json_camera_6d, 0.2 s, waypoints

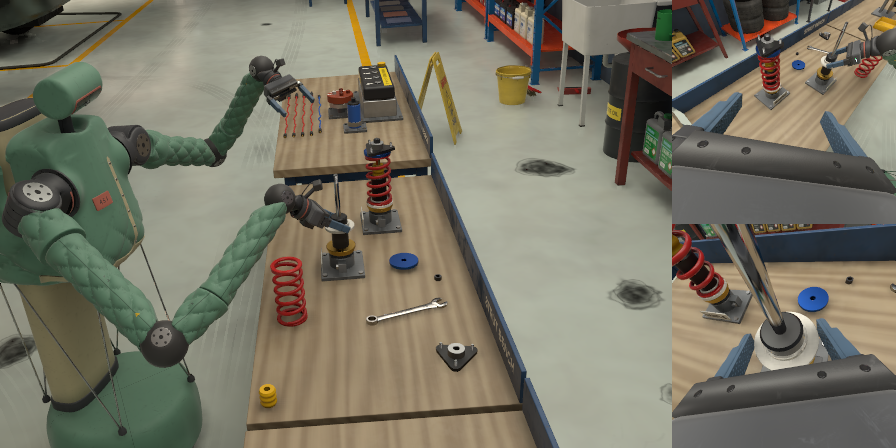R 9 -4 2060, 79 31 53, 40 39 -83, 87. L -131 -402 2381, 63 69 -36, -77 47 -44, 110. Base. Camera 1825, -7 -89 -45
{"right": {"position": [0.009, -0.004, 2.060], "rotation": [0.459, -0.870, -0.181, 0.403, 0.385, -0.830], "gripper": 0.087}, "left": {"position": [-0.131, -0.402, 2.381], "rotation": [0.134, -0.549, -0.825, -0.768, 0.468, -0.437], "gripper": 0.110}, "base": [0.000, 0.000, 0.000]}

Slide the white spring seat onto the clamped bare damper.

{"right": {"position": [0.012, 0.031, 2.079], "rotation": [0.459, -0.870, -0.181, 0.404, 0.386, -0.830], "gripper": 0.079}, "left": {"position": [-0.131, -0.402, 2.381], "rotation": [0.134, -0.548, -0.825, -0.768, 0.469, -0.436], "gripper": 0.110}, "base": [0.000, 0.000, 0.000]}
